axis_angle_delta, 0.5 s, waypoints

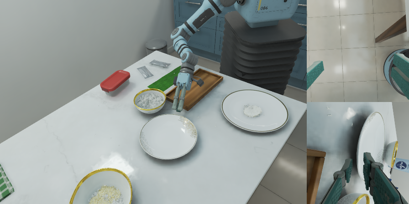R 470 -499 812, 77 -32 -55, 50 -21 84, 21. L 543 220 851, 22 -21 -95, -74 -67 -2, 120. Camera 1148 -535 1445, -75 -8 -65, 0 99 -12

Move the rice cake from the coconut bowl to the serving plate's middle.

right position: 2.5 -1.1 -2.0; rotation: -0.35 0.59 -0.73 0.2
left position: 0.0 0.0 0.0
